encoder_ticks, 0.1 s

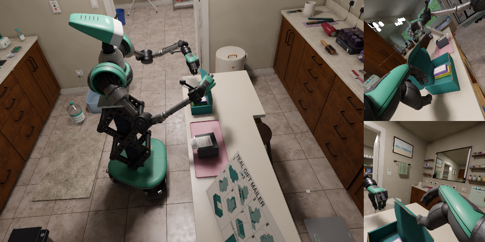R joints 39 31 -2 86 96 -70 -21, 571 -190 1146, 10 77 -63, 71 39 59, 32, tips 15 24 124, 23 70 125, 6 70 126, -10 40 66, -22 39 60. L joints 37 34 -21 97 84 -71 -42, 523 107 1026, 15 -34 -93, -33 87 -37, 32, tips 15 -23 124, 23 -70 125, 6 -70 125, -10 -40 66, -22 -39 59. Torso joints 315. Base. Camera 420 -1416 2007, -1 73 -68, 99 -7 -8
2491,2400,2029,3032,3144,1252,1812,32,15,24,124,23,70,125,6,70,126,-10,40,66,-22,39,60,2468,2433,1809,3156,2999,1241,1565,32,15,-23,124,23,-70,125,6,-70,125,-10,-40,66,-22,-39,59,315,0,0,2048

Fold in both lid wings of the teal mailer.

2486,2431,2022,3046,3103,1270,1925,31,16,24,124,23,70,125,6,71,126,-10,40,66,-21,39,60,2460,2429,1823,3159,2975,1271,1669,32,15,-23,124,23,-71,125,6,-71,125,-10,-40,66,-21,-39,59,314,0,0,2048
